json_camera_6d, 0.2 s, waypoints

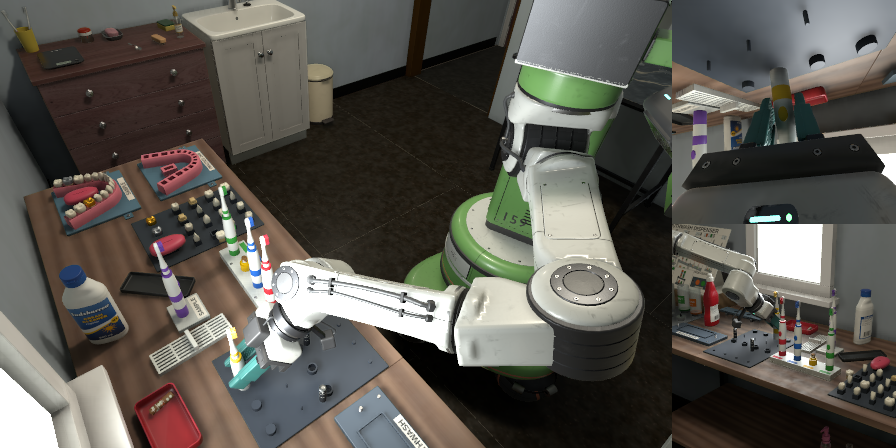R -162 243 699, -66 69 30, 36 64 -68, 29. Camera 711, 1 -73 -68
{"arm": {"position": [-0.162, 0.243, 0.699], "rotation": [0.658, 0.345, 0.669, 0.356, 0.640, -0.681], "gripper": 0.029}}

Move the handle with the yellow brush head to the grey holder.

{"arm": {"position": [-0.162, 0.244, 0.699], "rotation": [0.658, 0.345, 0.669, 0.356, 0.640, -0.681], "gripper": 0.037}}
